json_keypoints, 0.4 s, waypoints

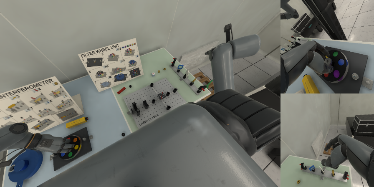R 336 -624 319, 64 -5 -77, -9 -100 -1, 19, tips 17 22 123, 26 71 125, 6 44 75, -13 40 66. L 307 342 62, 0 1 -100, 58 81 1, 34, tips 17 -22 124, 26 -72 125, 6 -72 125, -13 -40 66. Base. Head -28 60. Camera 108 -31 672, 44 -23 -87, -47 -88 0
{"right": {"points": [259.7, -617.9, 411.2, 338.1, -604.3, 319.2, 334.7, -643.1, 318.9], "thumb": [16.8, 21.9, 123.4], "index": [25.7, 71.0, 125.1], "middle": [5.6, 43.7, 74.6], "ring": [-13.1, 40.3, 66.2]}, "left": {"points": [306.8, 341.5, 182.3, 322.8, 364.0, 62.4, 291.5, 320.4, 62.1], "thumb": [17.1, -21.8, 123.7], "index": [25.8, -72.0, 124.5], "middle": [5.6, -71.9, 124.9], "ring": [-13.1, -40.0, 66.4]}, "base": [0.0, 0.0, 0.000], "head": [-0.493, 1.053]}

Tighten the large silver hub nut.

{"right": {"points": [259.7, -618.2, 411.1, 338.1, -604.5, 319.2, 334.7, -643.6, 318.8], "thumb": [16.8, 22.3, 123.4], "index": [25.4, 71.1, 125.0], "middle": [5.6, 43.7, 74.7], "ring": [-13.3, 39.8, 66.0]}, "left": {"points": [306.4, 341.2, 182.4, 320.6, 365.3, 62.6, 293.6, 318.8, 62.2], "thumb": [17.4, -21.4, 123.7], "index": [25.7, -72.1, 124.5], "middle": [5.6, -71.3, 124.8], "ring": [-13.2, -40.0, 66.5]}}
